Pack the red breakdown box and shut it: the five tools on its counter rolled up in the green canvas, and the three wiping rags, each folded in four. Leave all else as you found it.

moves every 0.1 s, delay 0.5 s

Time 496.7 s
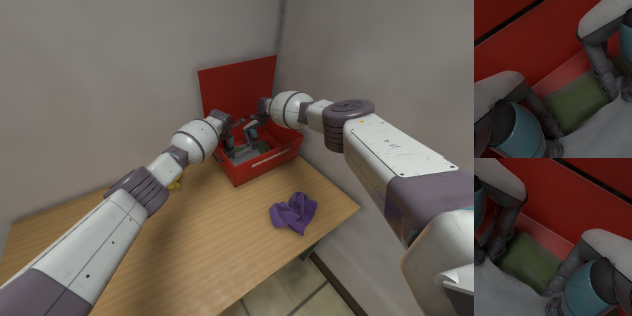C546 R520676442508592461444537575000t517546652i529563655m507565652e572575348 L494676427528592471528463411000t522454653i532437655m506437652e436605316 E488545

R502499501t505508498i501500499m499503501 L497496501t501491497i499501498m499495501
R501497501t504502501i501506500m499504502 L496496501t501498500i500497499m499495502
R501497501500499500500t504497501i500510500m499508503 L496496502t501503500i500492499m500492502
R500497502501499501500t503498501i500506499m500505502 L497497502501500501500t501503501i500496499m500495502
R499497502t502495500i500508499m500508502 L499497501t500506501i500493499m500494501
R498497501501500501500t500499500i500501500m500505502 L500498501502500501500t500503500i500498500m500498500
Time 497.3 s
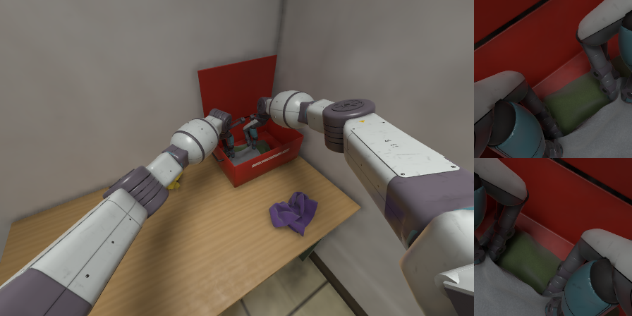C546 R520676442508592461444537575000t518546652i529563655m507566652e572575348 L494675427528592471528463411000t521454653i530435655m506436652e436605316 E488545

R498497501502500501500t499496500i500502500m500506501 L500498501t500505500i500496501m500496500
R499497502t499498500m500503500 L499498501502500501500t500501500i500499501m500499500
R499497502503500501500t499495500i500504500m500504499 L498496502503500502500t500504500i500496500m500496500
R497495503505500502500t500499500i500501500m500499499 L498495504505500502500t500501500i500499500m500499500
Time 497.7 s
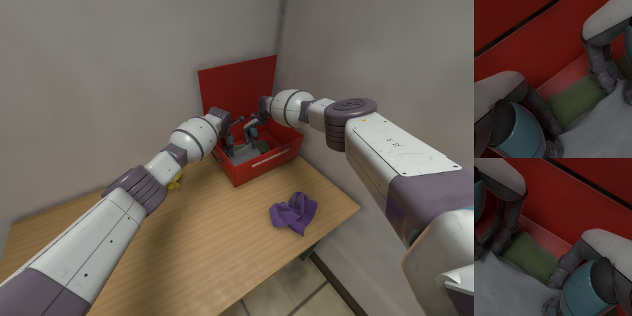C546 R520674442508592462443536574007t522544653i530572655m506571654e573574348 L493673428527592471528464411006t522455653i530428654m506428655e435604316 E488545

R497494504506500503500t500497500i500503500m500502499 L497494505505500503500t500504500i500496500m500496500
R497494504506500504500t500499500i500501500m500501500 L497494504505500503500t500501500i500499500m500499500
R498494505505500504500t500495500i500505500m500504500 L497493505506500503500t500504500i500496500m500496500
R498493505506500504500t500499500i500501500m500501500 L497493505506500503500t500501500i500499500m500499500
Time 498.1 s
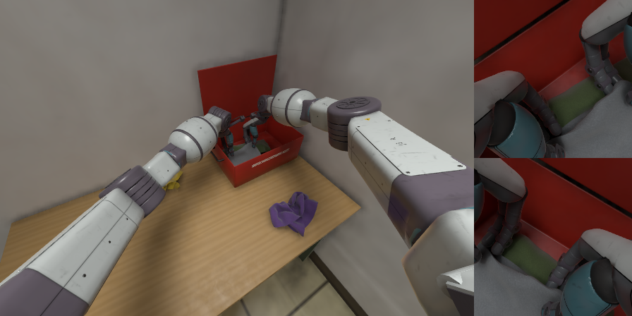C546 R520673443507593463443534575015t522541653i530575654m506577655e574573347 L492672428526593474529467410014t521460653i530424655m506425655e434604316 E488545

R498490502506500503500t500496500i500504500m500503500e516490498 L499490502506500503500t500504500i500496500m500496500
R500486499506500503500t500499500i500501500m500501500 L500487500506500503500t500501500i500499500m500499500e488498499
R500483498506500503500t500495500i500504500m500504500 L501485498506500503500t500504500i500496500m500496500
R501484497506500504500t500499500i500501500m500501500 L501484498506500503500t500501500i500499500m500499500
